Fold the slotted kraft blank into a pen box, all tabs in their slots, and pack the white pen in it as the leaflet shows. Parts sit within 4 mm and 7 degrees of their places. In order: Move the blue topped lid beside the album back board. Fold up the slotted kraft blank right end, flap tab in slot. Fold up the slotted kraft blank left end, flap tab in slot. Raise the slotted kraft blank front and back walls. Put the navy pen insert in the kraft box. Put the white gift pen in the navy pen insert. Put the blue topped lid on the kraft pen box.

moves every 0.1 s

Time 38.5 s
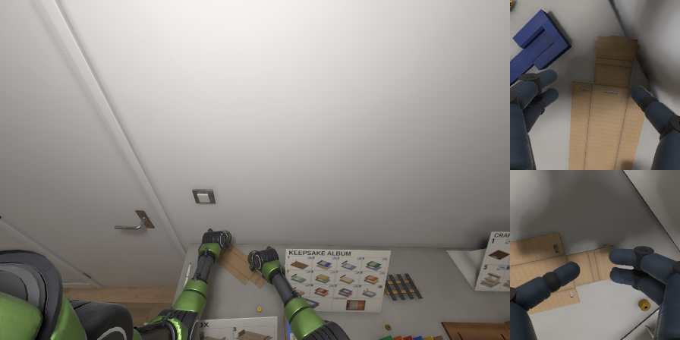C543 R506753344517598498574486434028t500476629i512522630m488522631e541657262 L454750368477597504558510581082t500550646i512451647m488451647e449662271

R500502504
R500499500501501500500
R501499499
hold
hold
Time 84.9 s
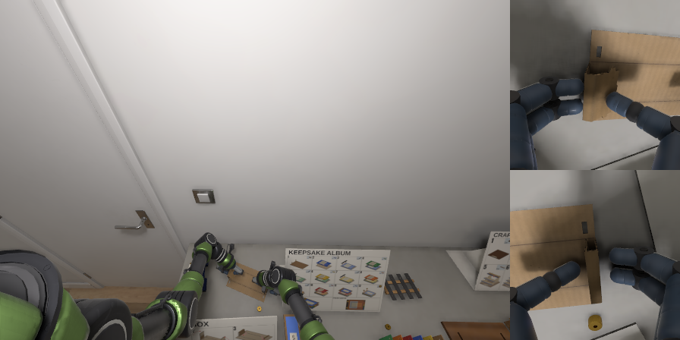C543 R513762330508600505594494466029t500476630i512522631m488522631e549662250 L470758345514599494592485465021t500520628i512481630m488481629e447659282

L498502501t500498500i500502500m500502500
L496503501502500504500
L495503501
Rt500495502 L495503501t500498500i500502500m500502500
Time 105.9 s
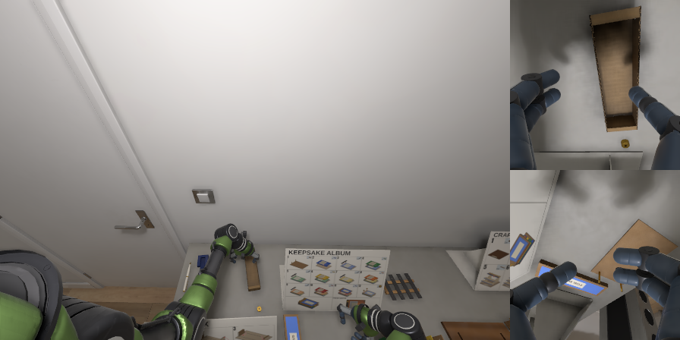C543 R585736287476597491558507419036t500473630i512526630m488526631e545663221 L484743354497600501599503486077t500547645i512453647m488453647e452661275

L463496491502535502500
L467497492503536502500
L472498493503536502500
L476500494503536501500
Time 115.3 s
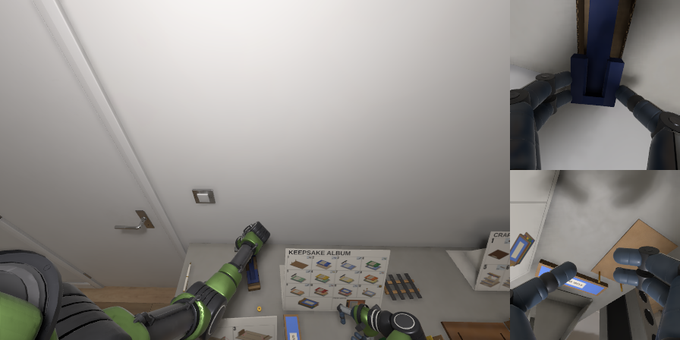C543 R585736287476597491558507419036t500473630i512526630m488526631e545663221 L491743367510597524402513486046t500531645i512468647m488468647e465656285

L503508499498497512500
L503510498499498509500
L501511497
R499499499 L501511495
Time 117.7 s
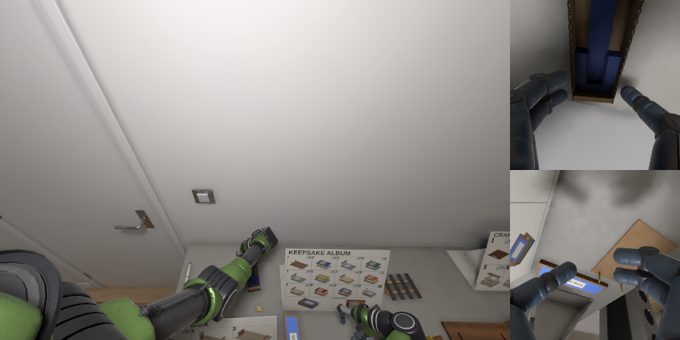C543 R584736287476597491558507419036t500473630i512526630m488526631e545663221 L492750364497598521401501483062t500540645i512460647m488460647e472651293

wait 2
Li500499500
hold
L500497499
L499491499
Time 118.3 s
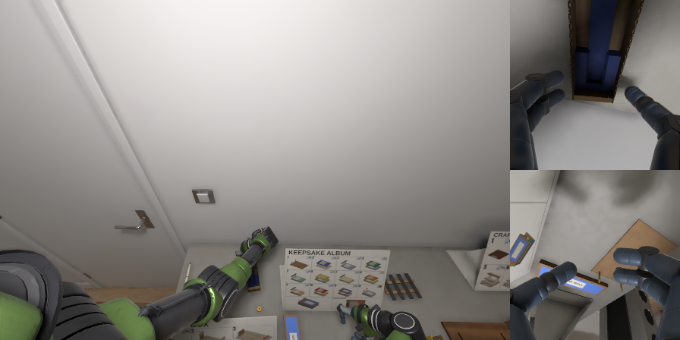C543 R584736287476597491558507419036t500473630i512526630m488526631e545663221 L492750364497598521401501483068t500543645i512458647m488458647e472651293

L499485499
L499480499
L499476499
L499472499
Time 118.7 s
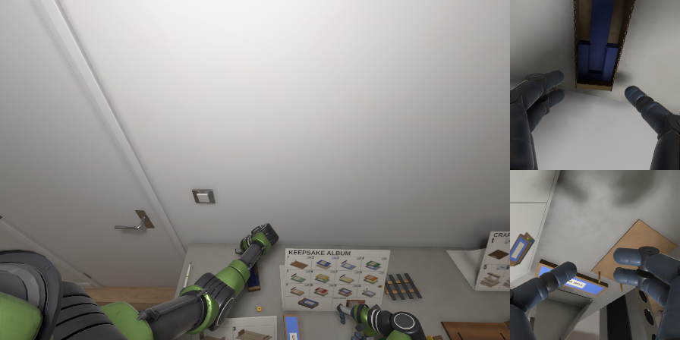C543 R584736287476597491558507419036t500473630i512526630m488526631e545663221 L492743364497598521401501483068t500543645i512458647m488458647e470653289

L499476499
L499484499
hold
hold
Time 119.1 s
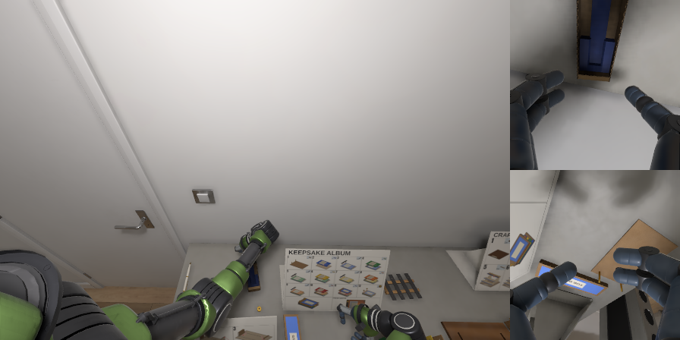C543 R584736287476597491558507419036t500473630i512526630m488526631e545663221 L492738364497598521401501483068t500543645i512458647m488458647e468655286

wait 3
L500500500
hold
hold
L500499500
hold
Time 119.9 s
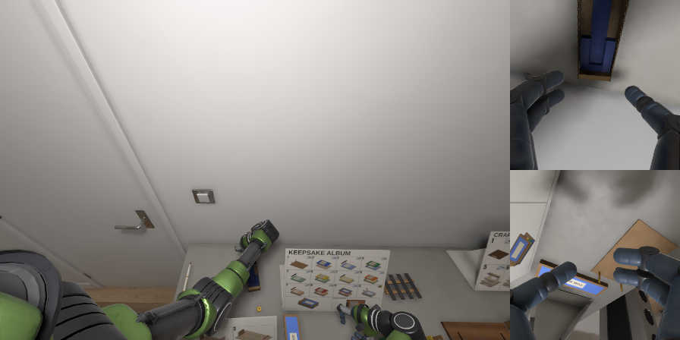C543 R584736287476597491558507419036t500473630i512526630m488526631e545663221 L492738365497598521401501483068t500543645i512458647m488458647e468655286

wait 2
Lt500501501
Lt500506502i500495501m500495501
Lt500516503i500485502m500485502
Lt500525501i500477501m500477501
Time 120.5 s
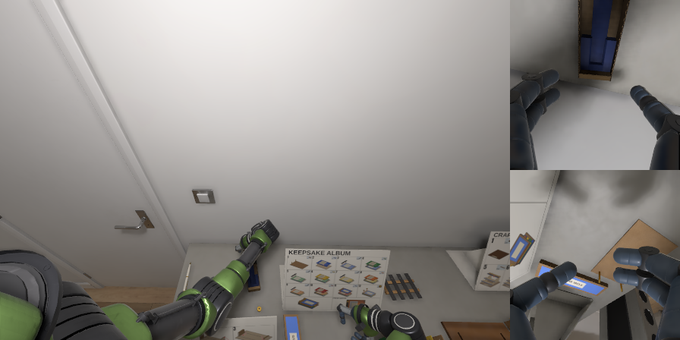C543 R584736287476597491558507419036t500473630i512526630m488526631e545663221 L492738365497598521401501483088t500554648i512448649m488449649e468655286

Lt500524499i500478500m500478500
Lt500517498i500483498m500483498
Lt500508498i500490498m500490498
hold
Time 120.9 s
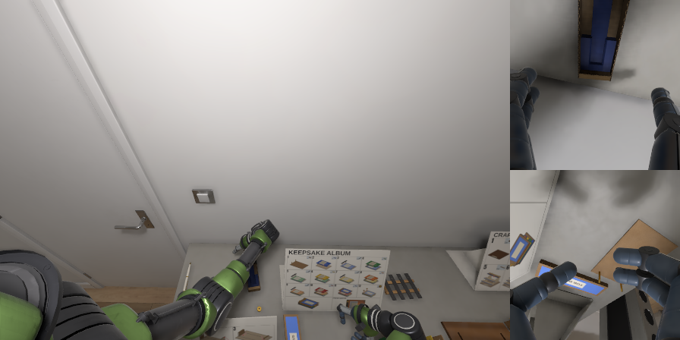C543 R584736287476597491558507419036t500473630i512526630m488526631e545663221 L492738365497598521401501483126t500575646i512428647m488428647e468655286

hold
L480504496497502500500t500496500i500503500m500503500
L460508492493503500500t500488500i500511500m500511500
L442512488491504501500t500488500i500511500m500511500
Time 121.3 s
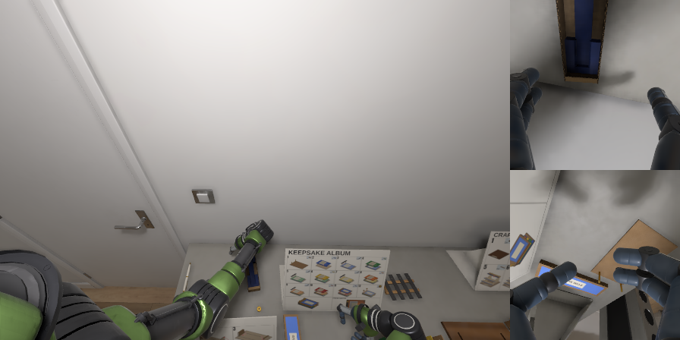C543 R584736287476597491558507419036t500473630i512526630m488526631e545663221 L484740363497599516401500486116t500567646i512434647m488435647e465656285

L434513486490504501500t500489499i500510499m500510499
L429514484490504501500t500489499i500510499m500510499
L428514482490504501500t500489500i500511500m500511500
L428513480492504502500t500488500i500512500m500512500
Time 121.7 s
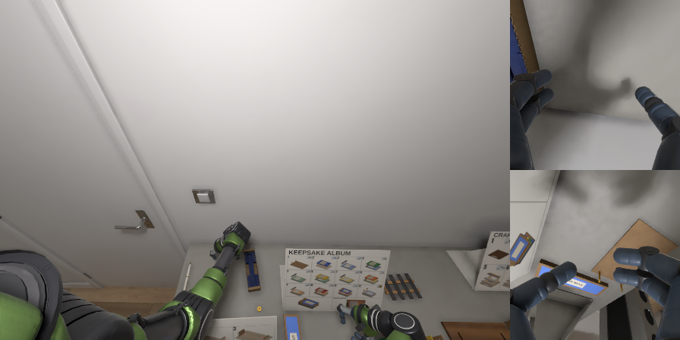C543 R585736287476597491558507419036t500473630i512526630m488526631e546663221 L460745358497600504400498491089t500553645i512447647m488447647e457659280

L428512480493504502500t500487497i500512498m500512498
L428511480495504501500t500488493i500512494m500512494
L430511481496504501500t500487486i500513487m500513487
L434511481498504501500t500488487i500512486m500512486
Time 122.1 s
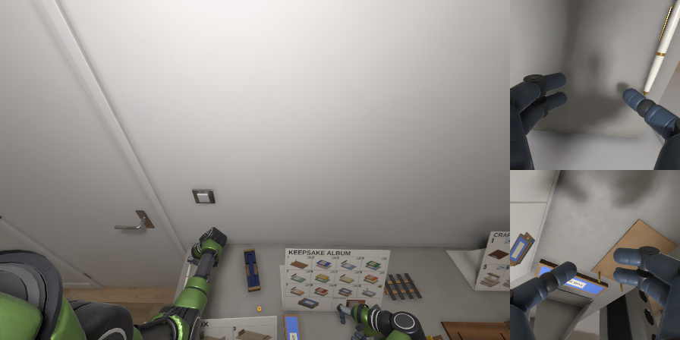C543 R585736287476597491558507419036t500473630i512526630m488526631e546663221 L435749351497600497400497496055t500537636i512464638m488465638e449661274

L440510483500503500500t500489491i500511490m500511490
L449508485502503500500t500490496i500510496m500510496
L458506488504502500500t500498499i500501500m500500499
L474504492503502500500t500497500i500503500m500503500
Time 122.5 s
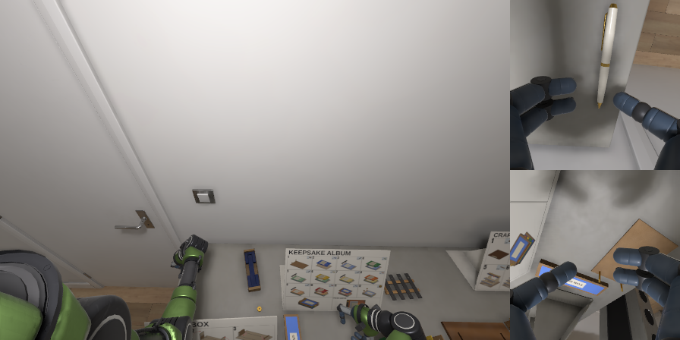C543 R585736287476597491558507419036t500473630i512526630m488526631e546663221 L418752346498600499400498499038t500528630i512473631m488473631e446662268

Lt500496499i500503499m500503499
Lt500490496i500508497m500508497
L499500499t500498499i500502499m500502499
L500500499t500502501m500500501
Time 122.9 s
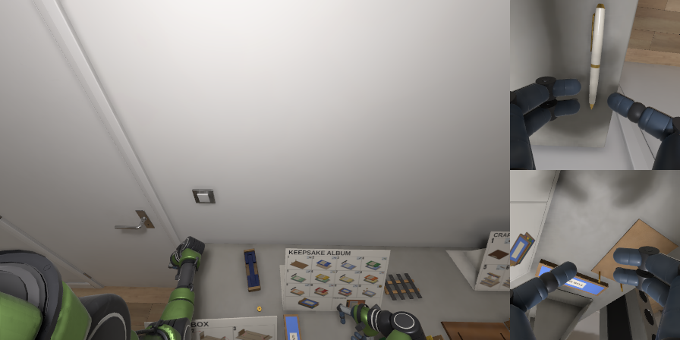C543 R585736287476597491558507419036t500473630i512526630m488526631e546663221 L416752346497600500400497500027t500522628i512478629m488478629e445663267

Lt500504502i500498501
L500504499t500500501i500500501m500500501
L500514499500499501500t500494498i500504499m500504499
L500521500t500499500i500501500m500501500
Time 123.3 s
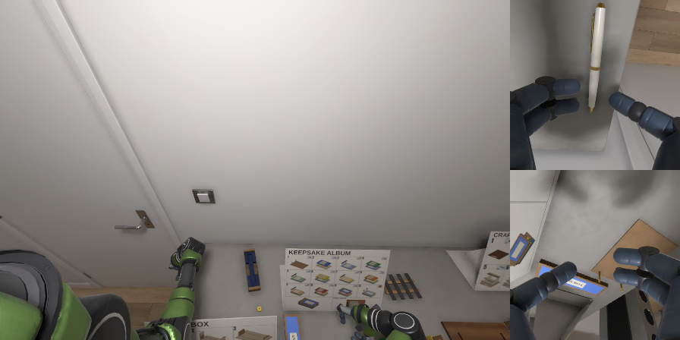C543 R585736287476597491558507419036t500473630i512526630m488526631e546663222 L416755346497600500400497500026t500521628i512478630m488478630e445662268

L500523500t500494497i500505498m500505498
L500520500t500500501i500502501m500502500
L500516499t500497499i500502499m500503499
L500511499t500502502i500499501m500499501
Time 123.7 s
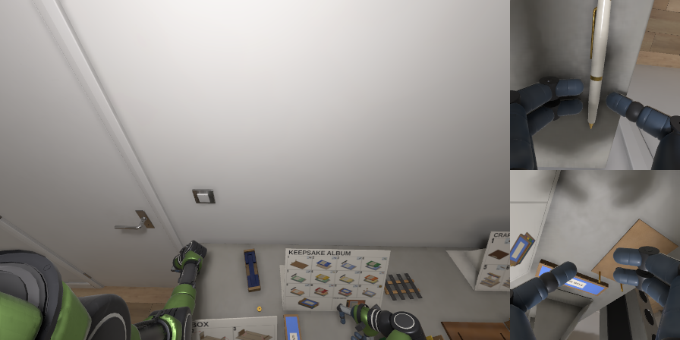C543 R585736287476597491558507419036t500473630i512526630m488526631e546663221 L416762346496600500400496499021t500519628i512481629m488481630e445661273

Li500500501m500500501
hold
Lt500501501
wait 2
Lt500496500i500505500m500505500
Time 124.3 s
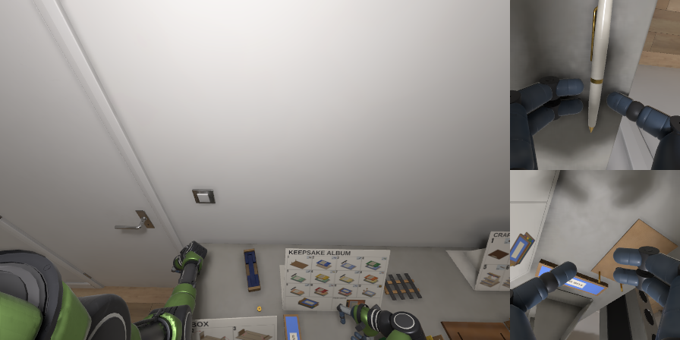C543 R585736287476597491558507419036t500473630i512526630m488526631e546663222 L416763346496600500400496499023t500520629i512481630m488481630e444661274

L500501499
Lt500495500i500505500
Lt500496500i500505500m500505500
Lt500496501i500505501
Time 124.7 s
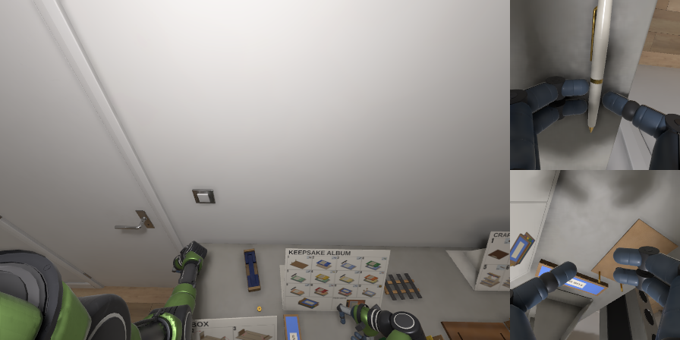C543 R585736287476597491558507419036t500473630i512526630m488526631e546663222 L416763346496600500400496499012t500515629i512486630m488486630e445661274

Lt500496501m500504501
Lt500501501i500500501m500505500
Lt500498499i500502499m500501499
Lt500493496i500506497m500504497
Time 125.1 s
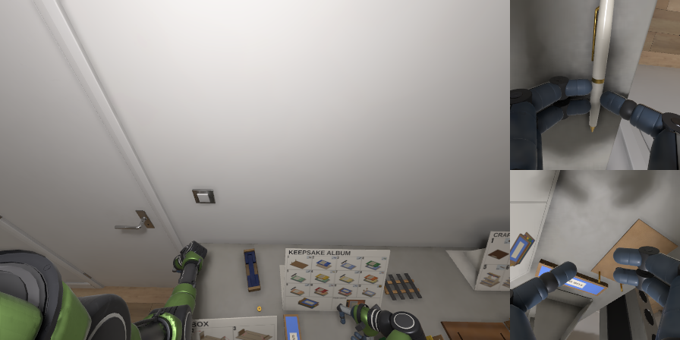C543 R585736287476597491558507419036t500473630i512526630m488526631e546663222 L416763346496600500400496499008t500514629i512489631m488489631e444661274

Lt500488493i500509495m500507495
Lt500488492i500510495m500509495
Li500510495m500510495
hold
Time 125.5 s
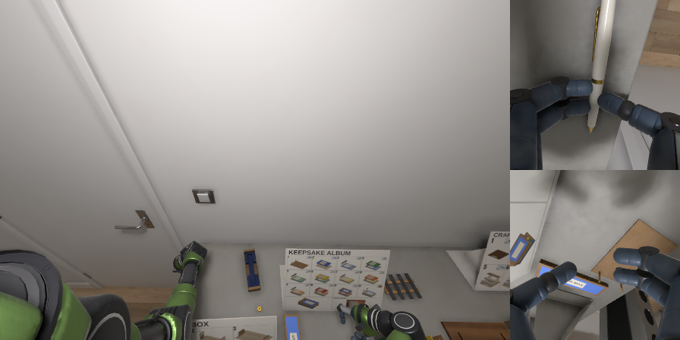C543 R585736287476597491558507419036t500473630i512526630m488526631e546663222 L416763346496600500400496499004t500511627i512490630m488489630e445661274

Lt500490494
hold
hold
L500496499
L500491499
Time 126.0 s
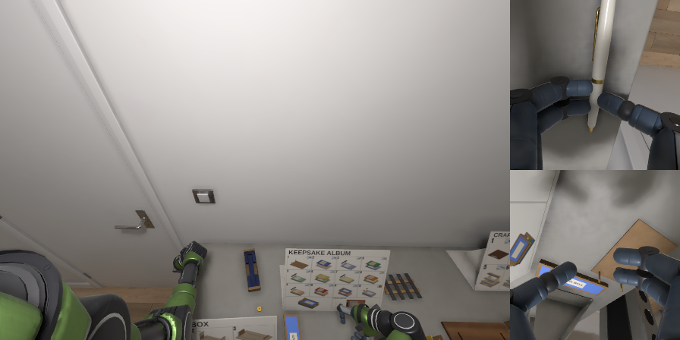C543 R585736287476597491558507419036t500473630i512526630m488526631e546663221 L416763346496600500400496499004t500511627i512490630m488490630e445661274

L502484500500499500500
L507480500499498499500
L520478501498496497500
L534479502497494495500
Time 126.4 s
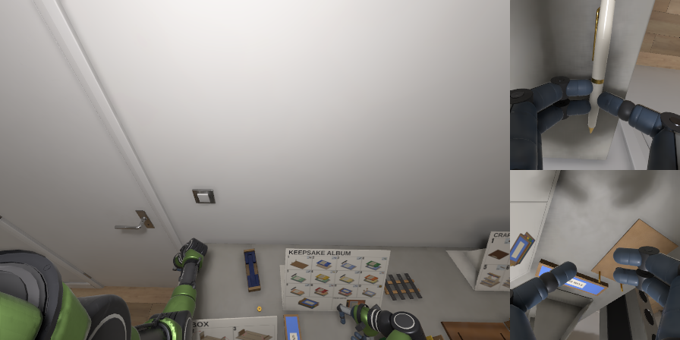C543 R585736287476597491558507419036t500473630i512526630m488526631e546663221 L419757346498600499400498497004t500511627i512490631m488490630e445662271

L551482502496493494500t500490495i500511494m500510494
L563485501495493493500
L571487501496494494500
L574487500498495496500
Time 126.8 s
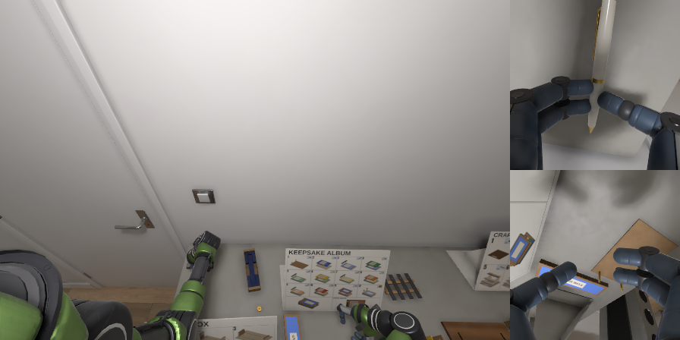C543 R585736287476597491558507419036t500473630i512526630m488526631e546663221 L439752347505600495401504489004t500511628i512490630m488490630e449662272

L576487501500497499500
L576487502502498500500
L576488503505500501500
L574490505508500501500
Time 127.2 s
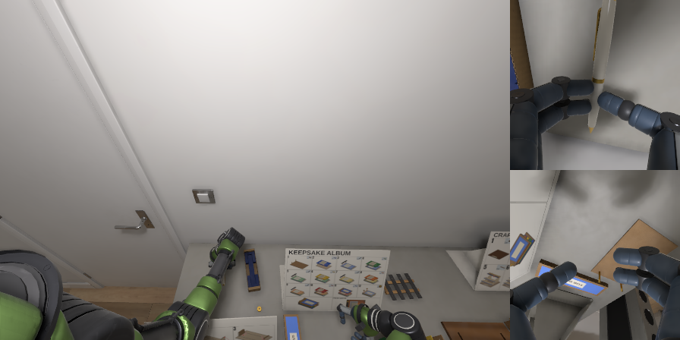C543 R585736287476597491558507419036t500473630i512526630m488526631e546663221 L465747348505600497401504486004t500511628i512490630m488490630e455661275

L569493505510500500500
L563496504511499498500
L553501502511498497500
L543504500510498496500
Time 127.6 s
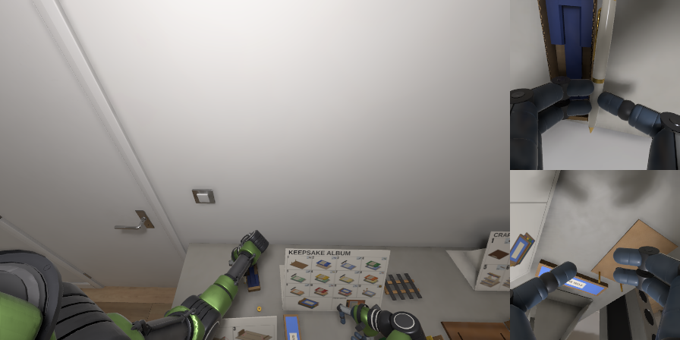C543 R584736287476597491558507419036t500473630i512526630m488526631e545663221 L487746350505599510401506486004t500511628i512490630m488490630e461659277

L527504500507498496500
hold
hold
hold
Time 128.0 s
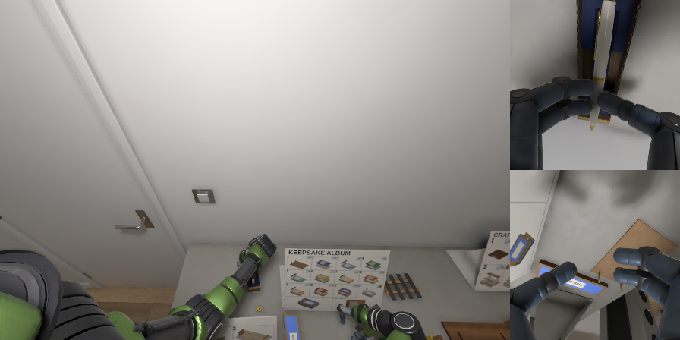C543 R584736287476597491558507419036t500473630i512526630m488526631e545663221 L494747350507598516402510485002t500510627i512491630m488491630e463659277

hold
hold
L499507504507500500500t500491495i500511493m500510494
L498514509513500499500
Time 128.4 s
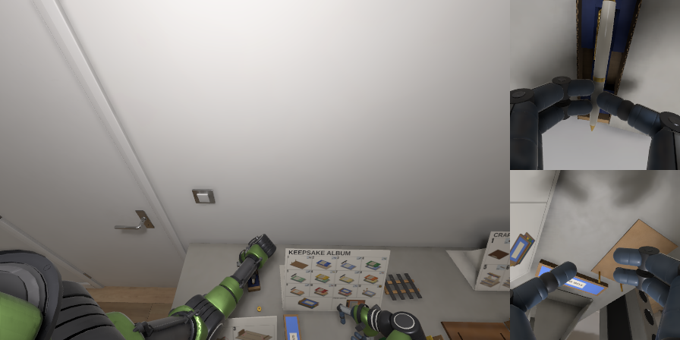C543 R585736287476597491558507419036t500473630i512526630m488526631e545663221 L494747351508598518402510485002t500510627i512491630m488491630e463659276

L498516509513500499500
L499513506510500499500
L500511503
L500509501
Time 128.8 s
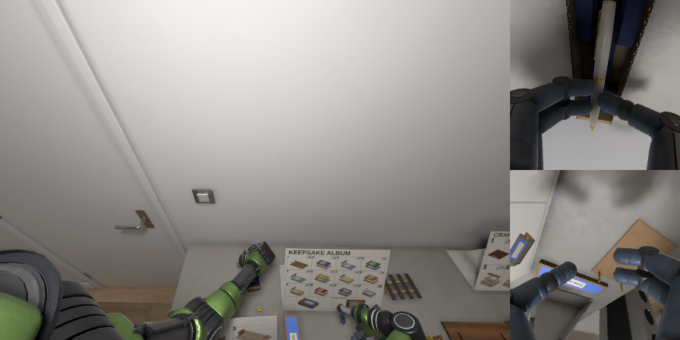C543 R585736287476597491558507419036t500473630i512526630m488526631e545663221 L494753354508595530402513486002t500510628i512491630m488491630e463659275

L500506500
hold
hold
hold
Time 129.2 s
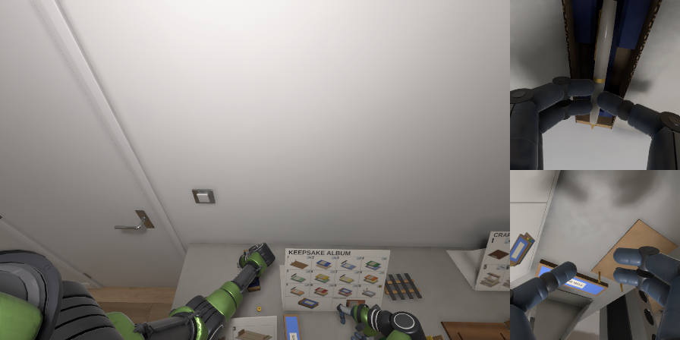C543 R584736287476597491558507419036t500473630i512526630m488526631e545663221 L494754354508595530402513486002t500511628i512491630m488491630e463659276

Lt500493497i500508495m500507495
L499499499t500498499i500503498m500503498
Lt500501500i500499500m500499500
Lt500502500i500498500m500498500
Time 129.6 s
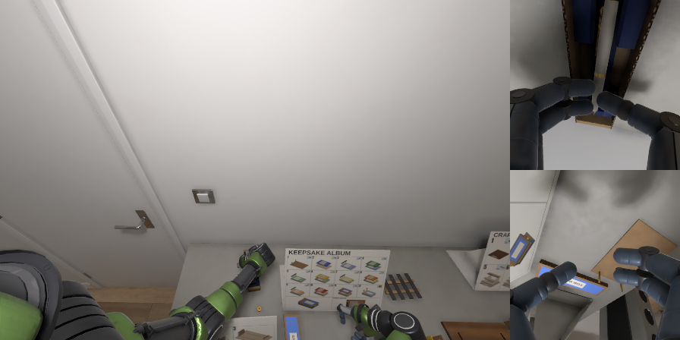C543 R585736287476597491558507419036t500473630i512526630m488526631e545663221 L494754354509595530402513486002t500511628i512491630m488491629e463659276

Lt500506501i500493501m500493501
L499499499t500505501
Lt500504501i500495500
hold
Lm500499500
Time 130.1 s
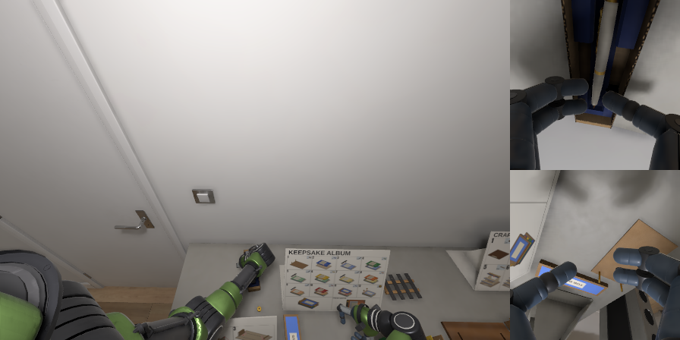C543 R585736287476597491558507419036t500473630i512526630m488526631e545663221 L494754354508595530402513486015t500516629i512485631m488485630e463659276

L500498499m500499500
L500496499
L500489499
L499481499
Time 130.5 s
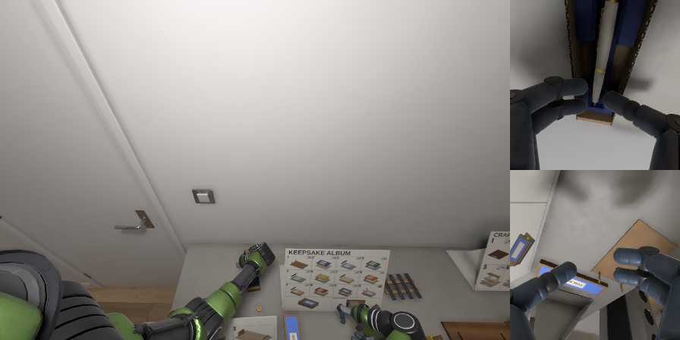C543 R584736287476597491558507419036t500473630i512526630m488526631e545663221 L494752354508595530402513486015t500517629i512484630m488484630e463659275

L499470500
L499466499
L499474499
L500486499
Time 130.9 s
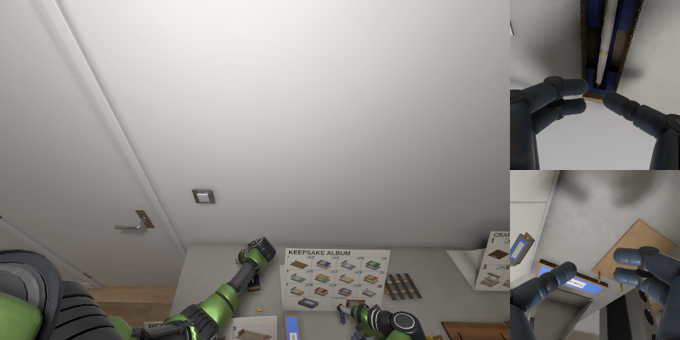C543 R585736287476597491558507419036t500473630i512526630m488526631e545663222 L494742354509595530402513486015t500517629i512484630m488484630e460661272

hold
hold
hold
hold
Lt500503503i500498502m500498502
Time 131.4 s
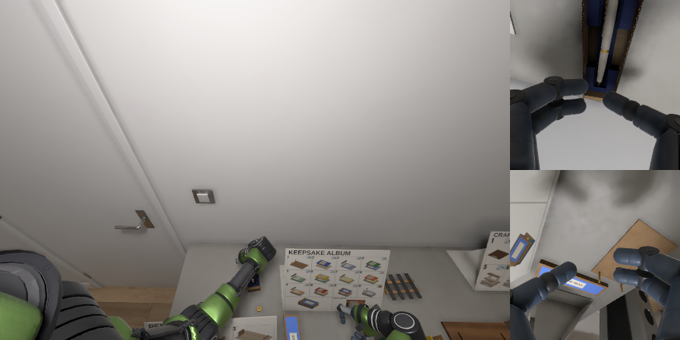C543 R585736287476597491558507419036t500473630i512526630m488526631e545663221 L494742354508595530402513486015t500517629i512484631m488484630e460661271

Lt500515512i500486511m500486511
Lt500536518i500465518m500465518
Lt500549514i500453514m500453514
Lt500542505i500458505m500458505
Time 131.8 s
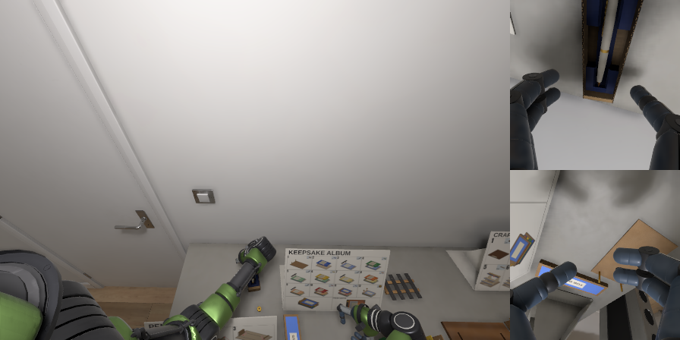C543 R585736287476597491558507419036t500473630i512526630m488526631e545663221 L494742354508595530402513486097t500558648i512445649m488444649e460661271

hold
Lt500510498i500488498m500488498
Lt500504499
hold
L499500498497500501500t500492499i500508499m500508499
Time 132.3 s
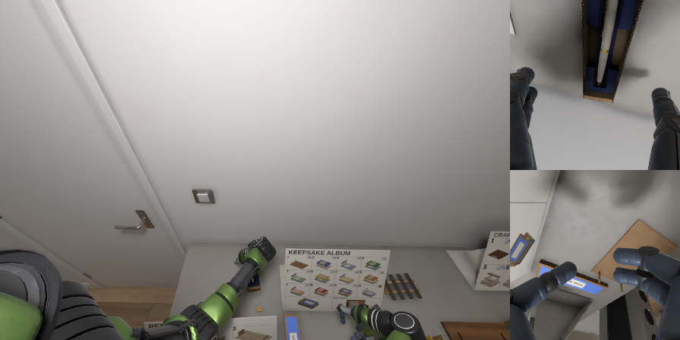C543 R585736287476597491558507419036t500473630i512526630m488526631e545663221 L494742354508595530402513486126t500575646i512426647m488426647e460661271

L499500497493501502500t500488500i500512500m500512500
L500501497488501504500i500510499m500510499
L500501496486501504500t500490499i500510499m500510499
L500501496486500504500t500490500i500511500m500511500
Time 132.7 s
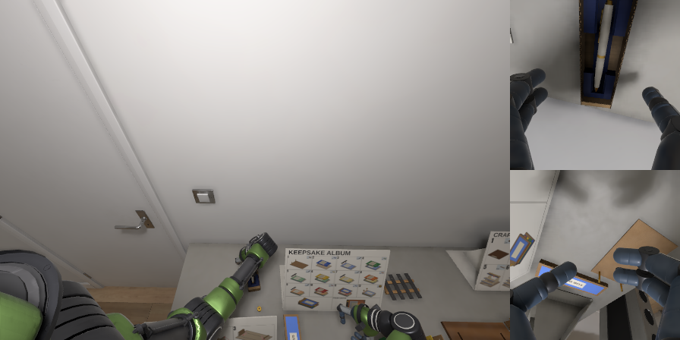C543 R585736287476597491558507419036t500473630i512526630m488526631e545663222 L494743353505598519401508486105t500562646i512440647m488440647e463659276

L500501495486500504500t500489500i500512500m500512500
L500501496488500504500t500489500i500512500m500512500
L500501496490500503500t500489500i500512500m500512500
L499501497493500502500t500489500i500512500m500512500
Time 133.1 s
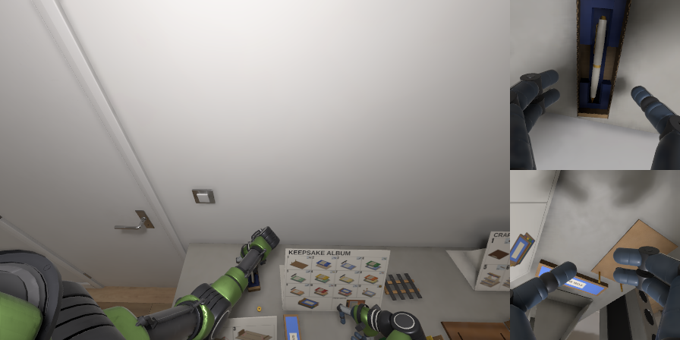C543 R584736287476597491558507419036t500473630i512526630m488526631e545663221 L494743351501600505401501485077t500549646i512454647m488454647e467656283

L499501498495500501500t500489500i500512500m500512500
L499502499t500489500i500512500m500512500
Lt500488500i500512500m500512500
L500501499t500488500i500512500m500512500
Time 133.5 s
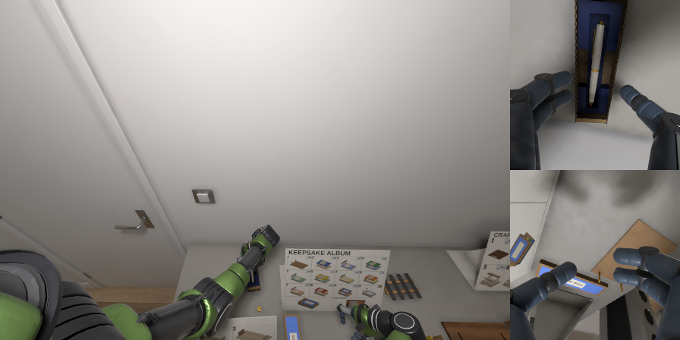C543 R584736287476597491558507419036t500473630i512526630m488526631e545663221 L494744351500600500401500485050t500535646i512468647m488468647e469655286

L499501499t500487500i500512500m500512500
L499501499t500487500i500512500m500512500
L499502499t500497499i500502499m500502499
Lt500494498i500505499m500505499
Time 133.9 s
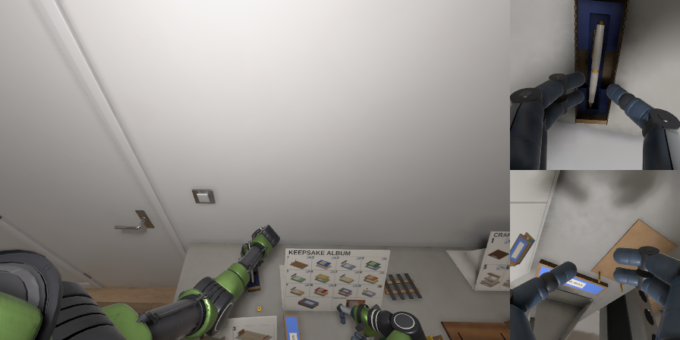C543 R584736287476597491558507419036t500473630i512526630m488526631e545663221 L494745351500600500401500485024t500521646i512481647m488481647e469654286

L500501499t500498500i500501500m500501500
L500501499t500495499i500504500m500504500
Lt500493498i500505499m500505499
L499501499t500498500i500502500m500502500
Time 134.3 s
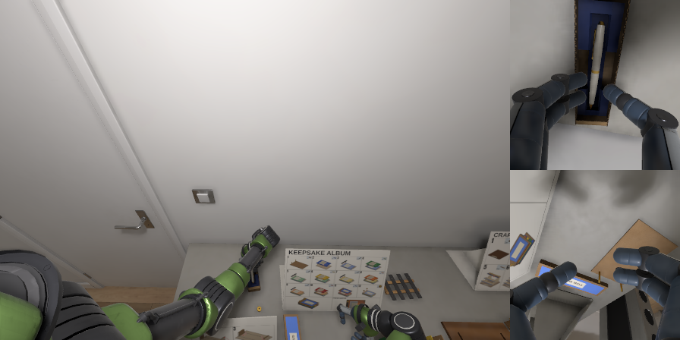C543 R584736287476597491558507419036t500473630i512526630m488526631e545663221 L494745351500600500401500485016t500517644i512484646m488484646e469654287

L499501499
L499502499
Lt500499500i500501500m500501500
L499501499t500501500i500499500m500499500
